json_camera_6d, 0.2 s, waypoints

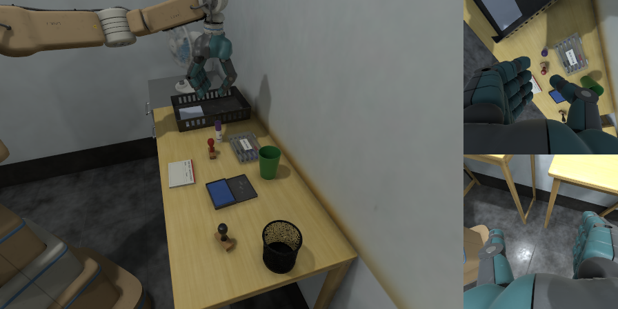R -359 530 222, 67 25 70, 54 49 -68, 156, tips 0 -96 181, 43 93 184, 14 93 184, -14 93 184, -43 93 184. L -66 -233 874, -6 77 64, 97 19 -14, 38, tips 0 33 180, 43 -30 183, 14 -30 183, -14 -30 183, -43 -30 183. Camera 614, -4 -78 -63
{"right": {"position": [-0.359, 0.530, 0.222], "rotation": [0.513, -0.837, -0.190, 0.542, 0.487, -0.684], "gripper": 0.156, "thumb": [0.000, -0.096, 0.181], "index": [0.043, 0.093, 0.184], "middle": [0.014, 0.093, 0.184], "ring": [-0.014, 0.093, 0.184], "little": [-0.043, 0.093, 0.184]}, "left": {"position": [-0.066, -0.233, 0.874], "rotation": [0.222, -0.611, 0.760, 0.973, 0.185, -0.136], "gripper": 0.038, "thumb": [0.000, 0.033, 0.180], "index": [0.043, -0.030, 0.183], "middle": [0.014, -0.030, 0.183], "ring": [-0.014, -0.030, 0.183], "little": [-0.043, -0.030, 0.183]}}

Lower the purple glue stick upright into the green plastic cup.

{"right": {"position": [-0.359, 0.544, 0.234], "rotation": [0.511, -0.838, -0.191, 0.542, 0.486, -0.685], "gripper": 0.156, "thumb": [0.000, -0.096, 0.181], "index": [0.043, 0.093, 0.184], "middle": [0.014, 0.093, 0.184], "ring": [-0.014, 0.093, 0.184], "little": [-0.043, 0.093, 0.184]}, "left": {"position": [-0.065, -0.219, 0.885], "rotation": [0.222, -0.611, 0.760, 0.973, 0.186, -0.136], "gripper": 0.039, "thumb": [0.000, 0.034, 0.180], "index": [0.043, -0.031, 0.184], "middle": [0.014, -0.031, 0.184], "ring": [-0.014, -0.031, 0.184], "little": [-0.043, -0.031, 0.184]}}
